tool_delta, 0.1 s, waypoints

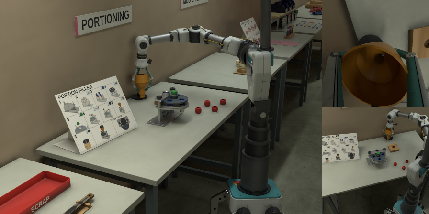R -129 836 2662, -6 100 0, 35 2 -94, 55, tips 0 -39 198, 30 18 198, -24 14 196. Base. Camera 900, 0 34 94, 100 0 0

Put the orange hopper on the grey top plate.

R500501472501501498484t500519497i484490497m511493499 B500499500
